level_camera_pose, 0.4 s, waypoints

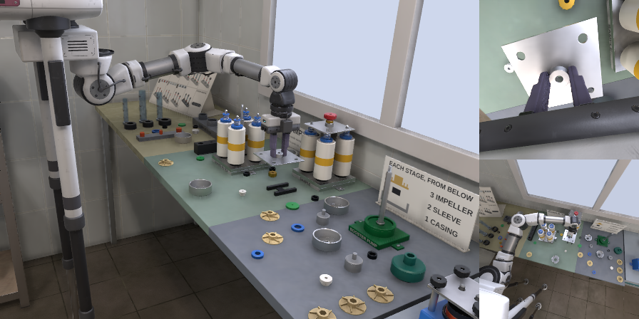R 139 465 1261, 1 100 -1, 91 0 41, 28. Base. Camera 588, 1 36 93, 100 -4 0
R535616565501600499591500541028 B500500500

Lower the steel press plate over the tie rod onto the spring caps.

R521584587501600499590499543020
